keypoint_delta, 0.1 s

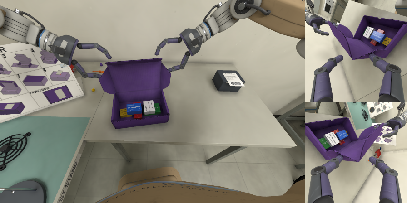R 47 245 412, -79 60 -11, -59 -70 39, 67, tips 0 -42 146, 0 41 147. L -190 246 378, 79 60 12, -45 70 -55, 67, tips 0 42 146, 0 -41 146. Base. Head -9 50. Camera 1273, 0 77 63, 100 0 0

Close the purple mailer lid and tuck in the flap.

R488500490503502498498495502t500501500i500500500 L513499493499503497502496502t500500500i500500500 B500500500 E501500
